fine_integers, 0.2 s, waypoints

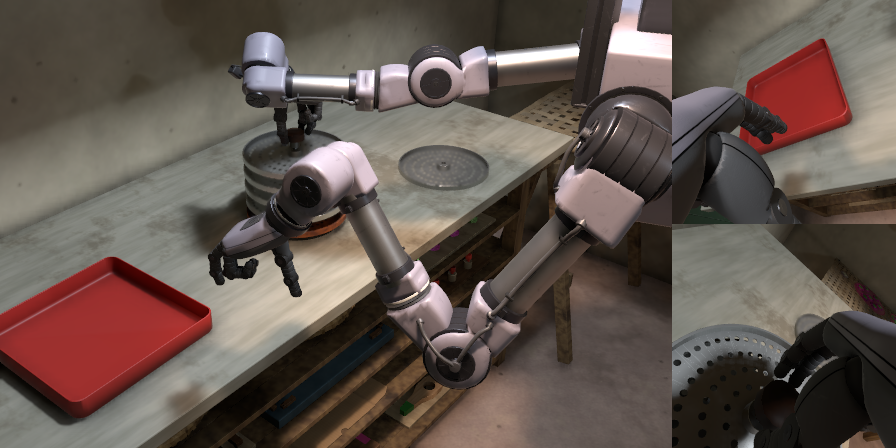R 664 -183 202, 0 0 -100, -24 -97 0, 49, tips 15 15 125, 23 79 125, 5 79 126, -11 40 66, -27 38 59. L 511 314 200, 0 0 -100, -100 0 0, 96, tips 15 12 123, 26 -105 124, 5 -106 125, -11 -40 66, -27 -38 60. Base. Camera 78 1135 866, 30 -80 -52, -94 -35 -1
66417,-18281,20174,-31165,3870,-28,4908,1545,1465,12460,2334,7852,12546,500,7895,12551,-1131,4021,6618,-2705,3765,5944,51124,31402,20028,22216,-22211,4,9600,1499,1228,12299,2592,-10542,12444,500,-10618,12530,-1127,-3980,6620,-2709,-3785,5977,0,0,0

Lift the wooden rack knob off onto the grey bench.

66415,-18294,20090,-31213,3462,-27,4255,1545,1965,12460,2334,7352,12546,500,7395,12551,-1133,4021,6628,-2709,3764,5952,51140,31404,20046,22215,-22213,5,9600,1500,1194,12310,2591,-10540,12445,500,-10616,12531,-1120,-3968,6633,-2682,-3746,5995,2,0,0
